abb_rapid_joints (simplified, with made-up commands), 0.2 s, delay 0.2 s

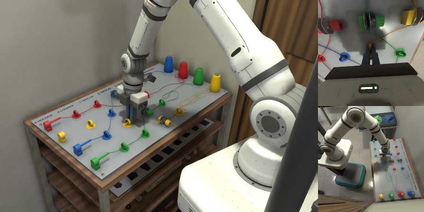R joints -12 44 109 12 27 77, 549 128 16, -2 9 -100, -96 -27 -1, 6. Torso joints 500. Base. Camera -237 520 649, 70 -46 -55, -53 -85 2
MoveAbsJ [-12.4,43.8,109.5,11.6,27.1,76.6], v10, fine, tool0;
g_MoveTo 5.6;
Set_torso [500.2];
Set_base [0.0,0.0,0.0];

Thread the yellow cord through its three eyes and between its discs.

MoveAbsJ [-12.6,43.7,109.6,11.5,27.1,76.8], v10, fine, tool0;
g_MoveTo 34.6;
Set_base [0.1,0.0,0.0];
